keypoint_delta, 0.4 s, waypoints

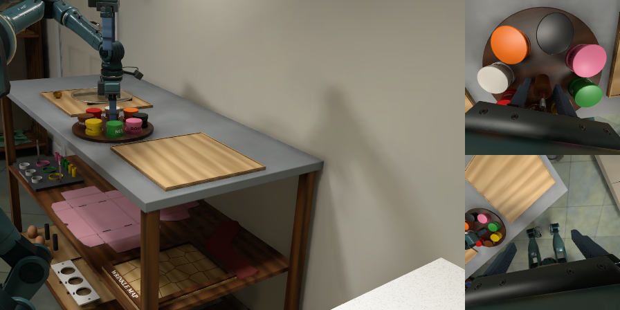R -281 200 1266, 0 100 0, 16 0 -99, 110. L -355 498 1637, 0 100 0, 21 0 -98, 46. Base. Camera 1368, 2 35 94, 100 -6 0

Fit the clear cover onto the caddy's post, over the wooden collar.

R500500500 L495432518500500501500500501 B500500500
